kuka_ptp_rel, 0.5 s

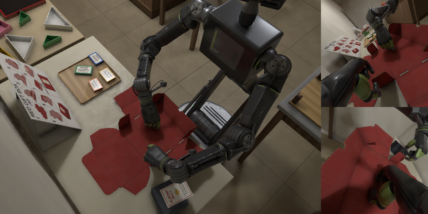R joints 39 26 -47 95 64 -71 -30, 461 -40 -5, 2 2 -100, 26 97 2, 9, tips 17 30 103, 18 65 104, 6 44 70, -10 41 62, -21 39 56. L joints 61 19 -39 48 89 -85 -76, 589 122 64, 1 -18 -98, -1 98 -18, 14, tips 17 -26 107, 17 -68 108, 6 -44 74, -10 -41 66, -21 -39 60. Torso joints 414. Base. Camera 881 418 1171, -37 -37 -85, -76 65 5

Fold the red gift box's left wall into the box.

R: GRIP(12.5)
L: PTP_REL {A1 -0.32, A2 -0.57, A3 -0.02, A4 -1.58, A5 -0.24, A6 0.56, A7 -1.44}
L: GRIP(4.9)
L: SET_thumb({thumb_x -0.3, thumb_y -5.4, thumb_z -0.3})
L: SET_index({index_x 1.1, index_y 9.5, index_z 0.1})
